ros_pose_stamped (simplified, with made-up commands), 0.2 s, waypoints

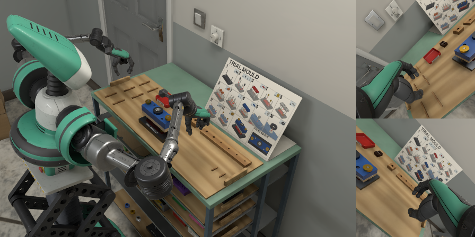R 455 -269 186, -1 0 -100, 99 17 0, 38, tips 14 20 124, 24 74 125, 6 73 126, -10 40 66, -22 39 59. L 461 270 186, 0 0 -100, -98 19 0, 39, tips 15 -20 124, 23 -73 125, 6 -73 125, -10 -40 66, -22 -39 59. Base. Camera -306 -1141 1121, 49 63 -61, 79 -61 0
right_pose: {position: {x: 0.4549, y: -0.2686, z: 0.1855}, orientation: {x: -0.645, y: -0.764, z: 0.000, w: 0.003}}
right_gripper: {position: 0.0383}
right_thumb: {thumb_x: 0.0145, thumb_y: 0.0201, thumb_z: 0.1242}
right_index: {index_x: 0.0242, index_y: 0.0737, index_z: 0.1251}
right_middle: {middle_x: 0.0061, middle_y: 0.0732, middle_z: 0.1256}
right_ring: {ring_x: -0.0096, ring_y: 0.0402, ring_z: 0.0657}
right_little: {little_x: -0.0216, little_y: 0.0393, little_z: 0.0595}
left_pose: {position: {x: 0.4606, y: 0.2703, z: 0.1860}, orientation: {x: 0.637, y: -0.771, z: -0.001, w: 0.001}}
left_gripper: {position: 0.0385}
left_thumb: {thumb_x: 0.0151, thumb_y: -0.0199, thumb_z: 0.1240}
left_index: {index_x: 0.0235, index_y: -0.0735, index_z: 0.1254}
left_middle: {middle_x: 0.0062, middle_y: -0.0733, middle_z: 0.1252}
left_ring: {ring_x: -0.0101, ring_y: -0.0403, ring_z: 0.0662}
left_little: {little_x: -0.0215, little_y: -0.0387, little_z: 0.0593}
base: {forward: 0.0000, left: 0.0000, turn_left: 0.000}

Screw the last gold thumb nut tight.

finished: true
